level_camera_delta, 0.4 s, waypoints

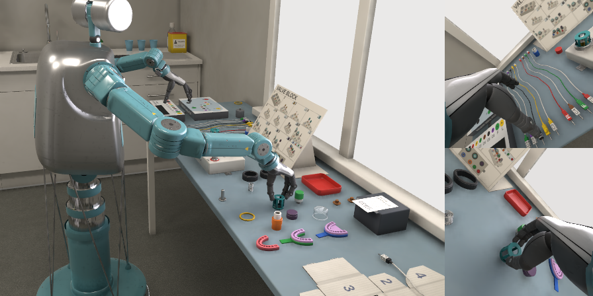R 211 672 1331, 0 100 0, 90 0 44, 33, tips 15 20 125, 24 68 126, 7 69 125. L -188 551 2031, 0 100 0, -93 0 -37, 96, tips 15 12 123, 21 -106 124, 4 -106 125. Base. Camera 716, 1 36 93, 100 -3 0

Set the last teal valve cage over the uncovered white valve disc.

R500490500500500500485t500505500i500500500m500497500 B500500500
